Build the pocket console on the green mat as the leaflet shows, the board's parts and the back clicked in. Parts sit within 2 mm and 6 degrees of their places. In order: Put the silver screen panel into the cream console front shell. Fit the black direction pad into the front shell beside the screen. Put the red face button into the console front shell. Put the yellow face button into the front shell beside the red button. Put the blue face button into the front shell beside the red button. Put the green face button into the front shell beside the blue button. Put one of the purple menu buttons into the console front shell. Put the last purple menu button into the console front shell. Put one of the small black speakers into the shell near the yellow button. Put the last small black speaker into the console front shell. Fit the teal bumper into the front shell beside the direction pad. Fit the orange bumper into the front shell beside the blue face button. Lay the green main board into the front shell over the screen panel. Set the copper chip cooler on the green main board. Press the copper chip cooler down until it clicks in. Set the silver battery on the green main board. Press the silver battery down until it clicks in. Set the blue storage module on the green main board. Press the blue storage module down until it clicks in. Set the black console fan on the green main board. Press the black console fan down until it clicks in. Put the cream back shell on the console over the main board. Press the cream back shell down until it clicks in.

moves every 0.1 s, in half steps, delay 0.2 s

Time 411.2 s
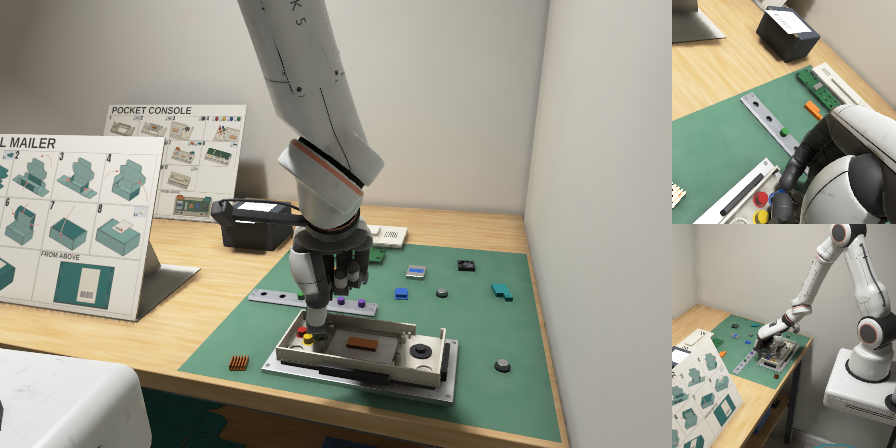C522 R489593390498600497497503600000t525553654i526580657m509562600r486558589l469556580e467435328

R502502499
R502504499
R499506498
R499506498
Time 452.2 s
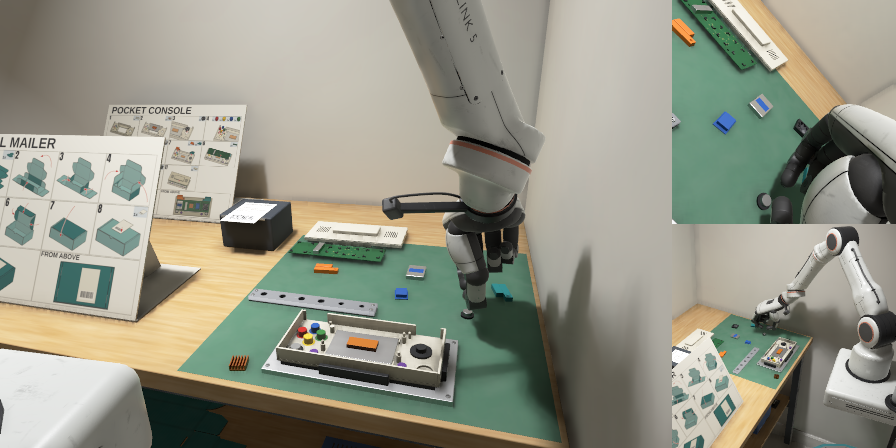C522 R548592402515599501513497599003t524549654i526585657m509562606r486557594l469555585e486450330

hold
R498498501
R496496501502500499500
hold
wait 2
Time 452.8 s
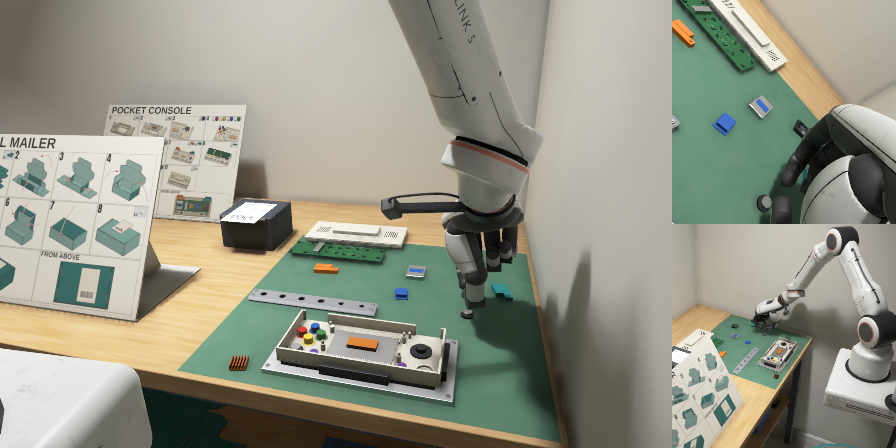C522 R547592403515599501513497599003t524549654i526585657m509562606r486557594l469555585e486450330

R499518496
R499536496
R497534497500498500500
R499518498
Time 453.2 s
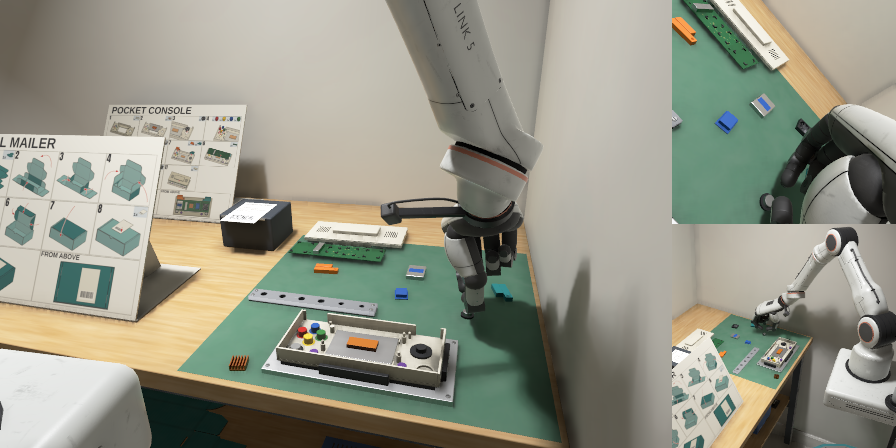C522 R547595403515599501513497599003t524549654i526585657m509562606r486557594l469555585e486450330

R499508498500500500500
hold
hold
hold
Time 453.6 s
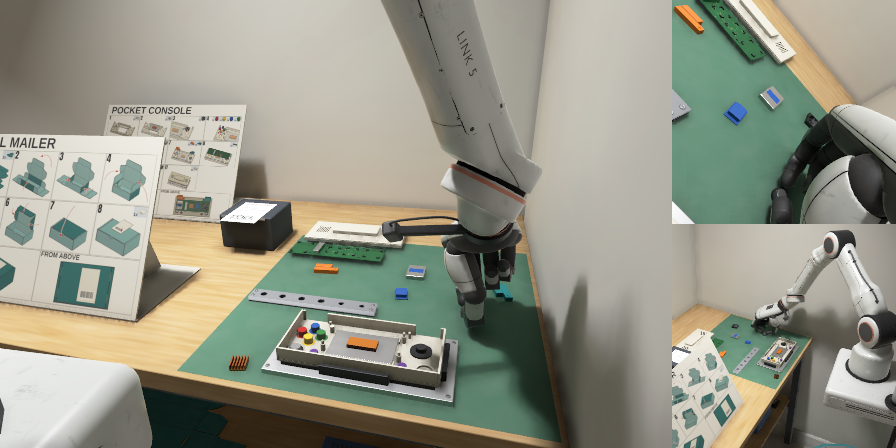C522 R547599403515599501512497599003t524549654i526585657m509562606r486557594l469555585e489454332

Rt500505500i500495500
hold
Ri500495500
Rt500498500
Rt501501499i501497498m500500499r500500499l501501499
Rt501504498i501495497m500500496r500500496l501501496
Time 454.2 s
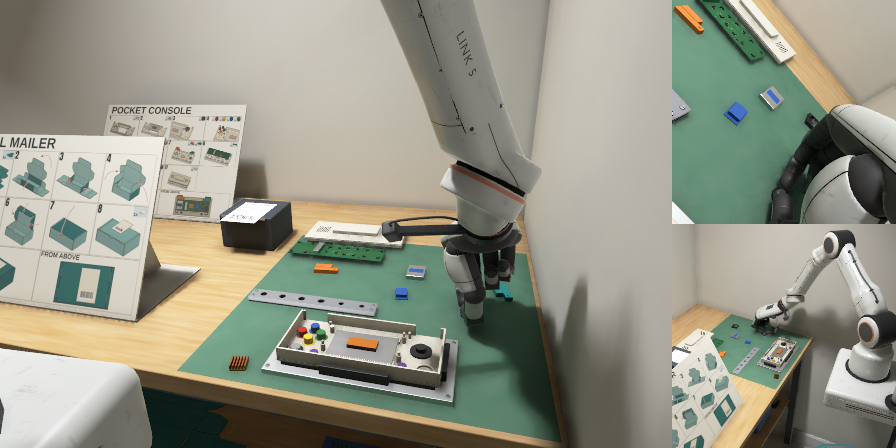C522 R547599403515599501512497599000t524553655i526581657m509562606r486557594l469555585e488454332

Rt501507497i501493496m500499495
Rm500500495r500500496l501501496
R497490499t501508497m500500495r500500496l501501496
R497474499m500500495r500500496
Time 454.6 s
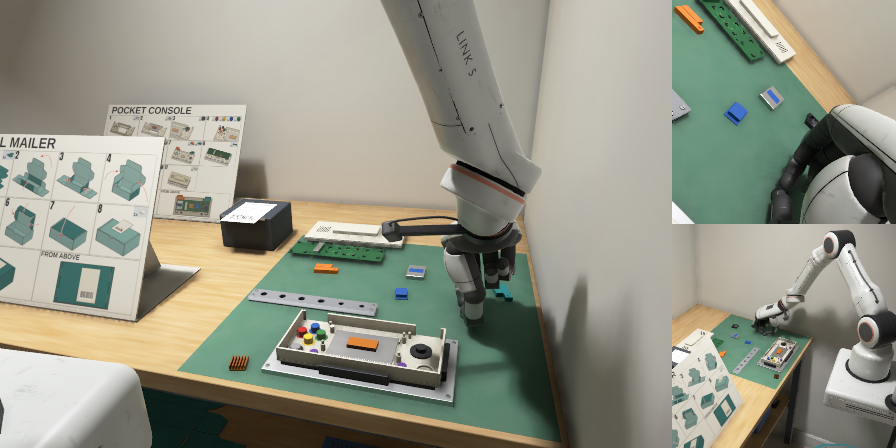C522 R547599403515599501512497599000t524552655i526580657m509561601r486557590l470556581e488454332

R494460491498494501500m500500496r500501496l500501497
R485450478493486503500m500500496r500501496l500501497
R472456457488478507500t501508496m500500496r499501496l500501497
R460470436486472508500m500500496r499501496l500501497
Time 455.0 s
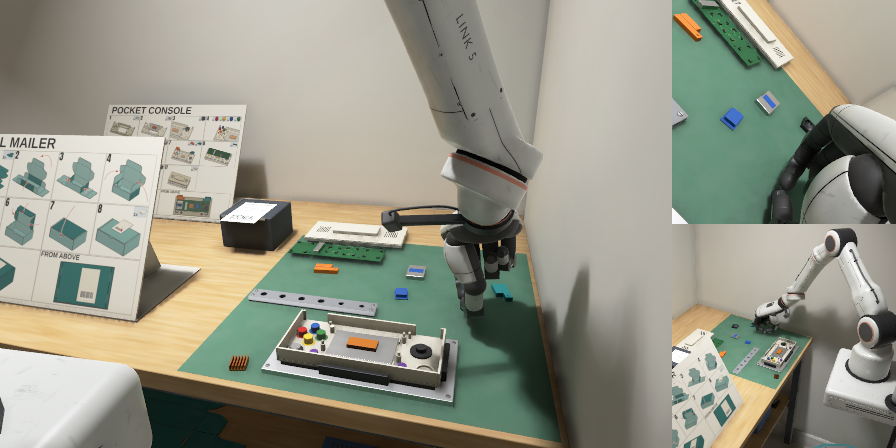C522 R547595402515599501511497599000t524552655i526580657m509561596r486557586l470557577e487451330

R453486424483470507500
R449492421483470507500m500502498r500502498l500501498
R447496420481470507500
R447496422481470506500
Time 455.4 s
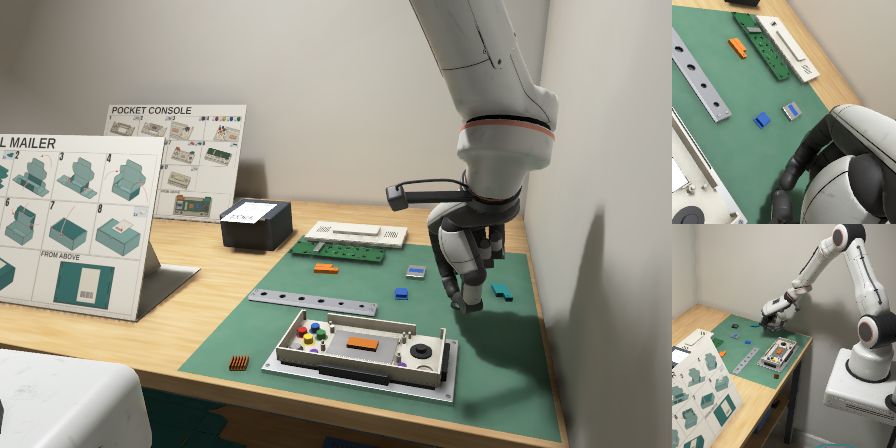C522 R538588387512599493488509599000t524552655i526580657m509562591r486558581l469559573e482442323

R449500426482470503500m500501499r499502499
R456508438484474502500
R470518456486482503500
R486526480493492503500
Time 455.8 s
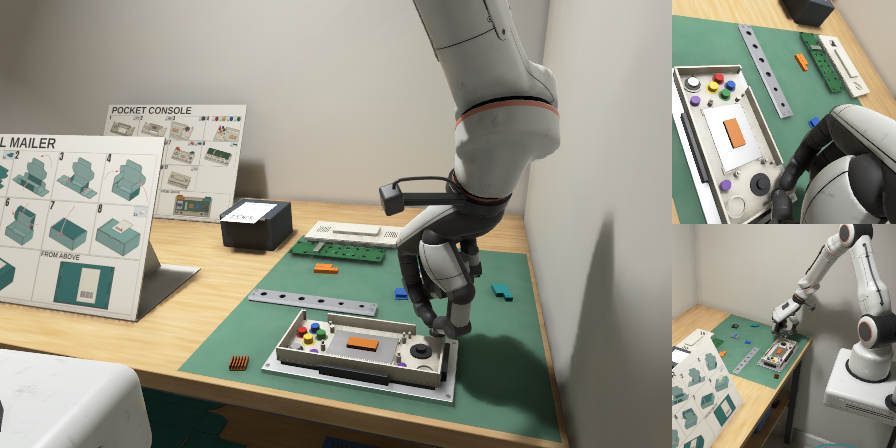C522 R528587372512598485469518593000t524552655i526580657m509564590r486560580l469560573e480439319

R495522493
R497510499
hold
hold
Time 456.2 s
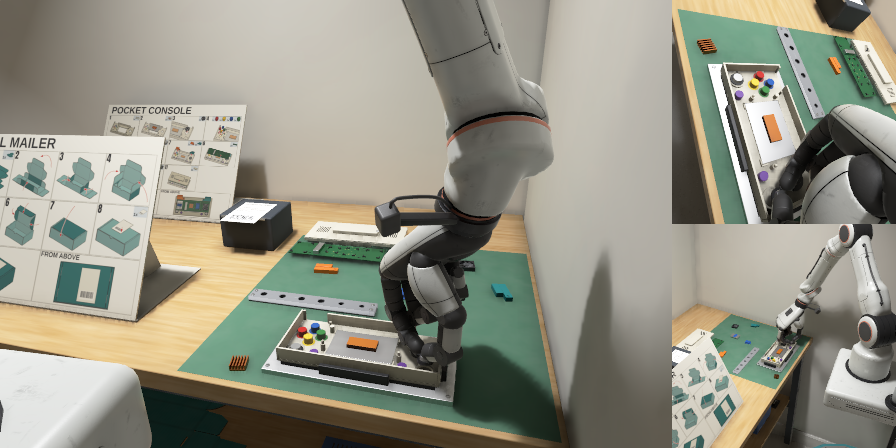C522 R525592367512597480461523589000t524552655i526580657m509564589r485561580l469560572e481440320

hold
R499500496
R499502496499500503500
R499506496
R499506498
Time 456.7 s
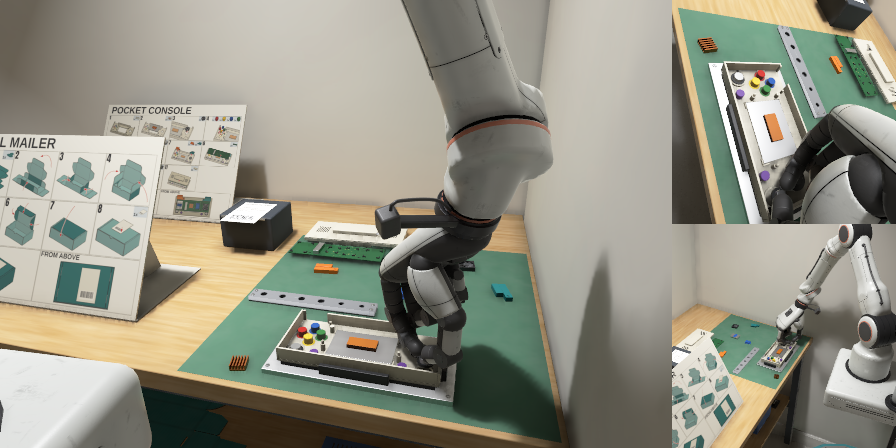C522 R524593366511597479461523589000t524552655i526580657m509564589r485561580l469560572e481441320

R498504501
R499502503
R498502501
hold
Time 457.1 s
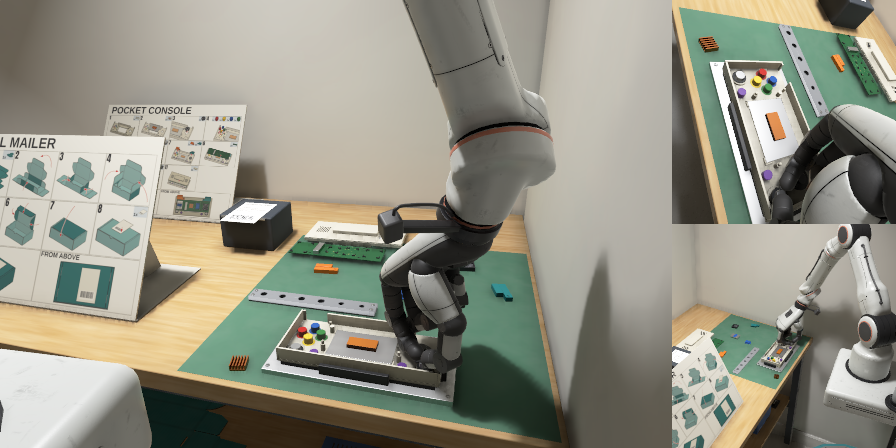C522 R524594366511597479461524589000t524552655i526580657m509564589r485561580l469560572e482441321

hold
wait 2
Rt501506497i501495498
Rt500502499i500498499
Rt500499500i500501500
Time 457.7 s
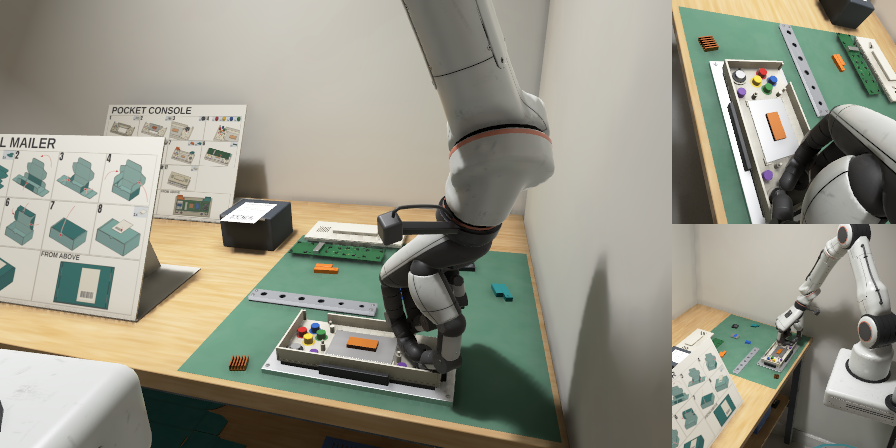C522 R524594366511597479461524589000t524552655i526580657m509564589r485561580l469560572e482442321

R500496500t500498500
Rt500497500i500502500
Ri500503500m500499505r500499502l500499502
Rt500499500m500499508r500499505l501497507
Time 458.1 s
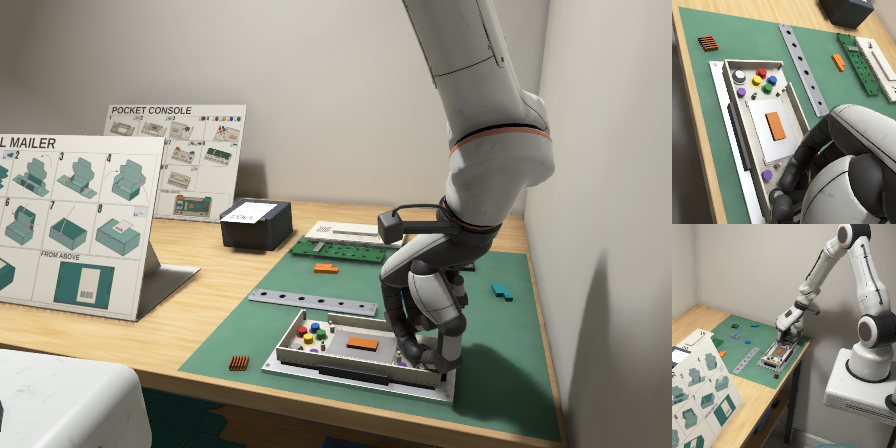C522 R524594366511597479461524589001t524550655i526581657m509564589r485561580l469560572e482441321

Rm500499508r500498505l501498505
R497496499m499500508r500498509l501498507
R497480499m500500503l501499506
R499466498m500500503r500499506l501499505
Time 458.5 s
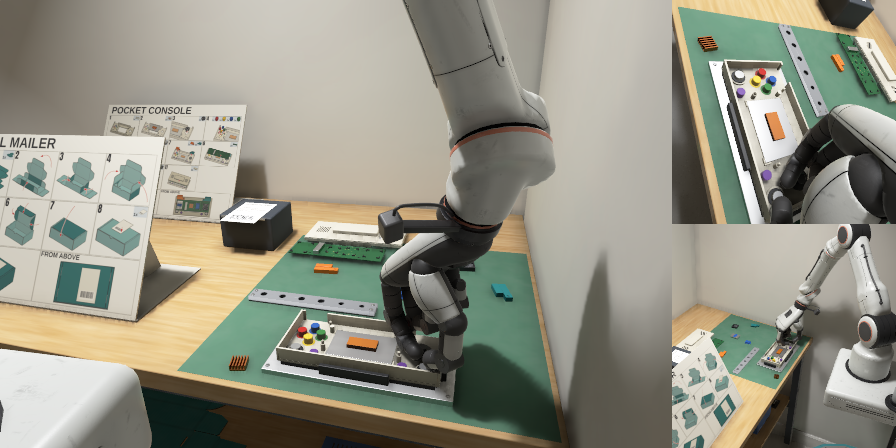C522 R524594366511597479461524589003t524549655i526584657m509563597r486559585l469557578e482441321

R499474498m500500503
Rr500499502l501500501
Rm500500503
Rr500500501
